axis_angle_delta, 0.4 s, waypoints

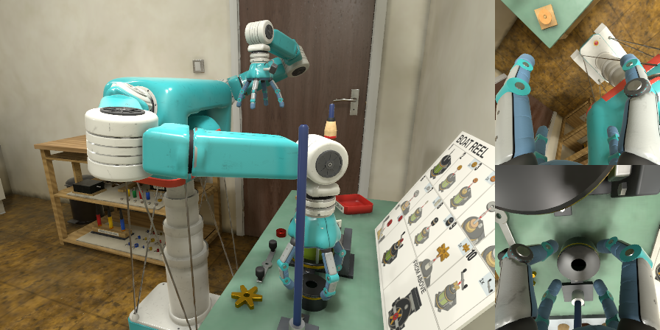R 515 -396 45, -1 -1 -100, 63 -78 0, 68, tips 0 -40 123, 40 0 123, 0 41 123, -40 0 123. L 275 84 307, 0 0 -100, 0 -100 0, 126, tips 0 73 123, 73 0 123, 0 -73 123, -73 0 123. Base. Camera 560 -841 372, -33 91 -27, 94 33 -2

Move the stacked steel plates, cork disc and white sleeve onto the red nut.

right position: -0.3 0.9 9.0; rotation: -0.12 -0.43 0.89 0.5; gripper: 5.3; thumb: 0.0 0.9 -0.1; index: -1.2 0.0 -0.1; middle: 0.0 -1.2 -0.1; ring: 1.1 0.0 -0.1
left position: 0.1 0.0 0.1; rotation: -0.51 -0.85 -0.16 0.1
base: 0.1 0.0 0.0
